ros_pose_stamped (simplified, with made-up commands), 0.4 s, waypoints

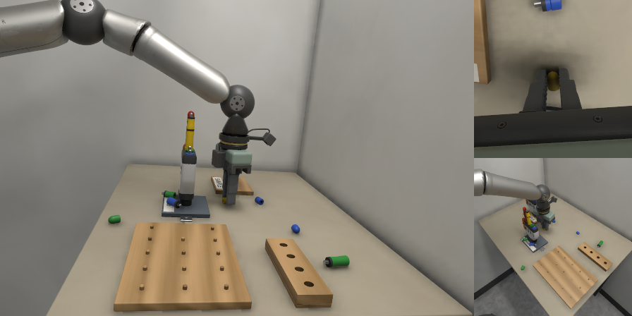R 705 112 18, 1 1 -100, 26 -97 0, 14. Base. Camera 577 -678 281, 17 96 -20, 98 -15 10
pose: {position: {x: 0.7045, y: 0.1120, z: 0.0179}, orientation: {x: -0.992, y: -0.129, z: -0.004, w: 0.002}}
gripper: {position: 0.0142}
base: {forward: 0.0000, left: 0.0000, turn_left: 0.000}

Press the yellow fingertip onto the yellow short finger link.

pose: {position: {x: 0.6865, y: 0.1080, z: 0.1621}, orientation: {x: -0.957, y: -0.233, z: -0.124, w: 0.124}}
gripper: {position: 0.0000}
base: {forward: 0.0000, left: -0.0001, turn_left: 0.000}
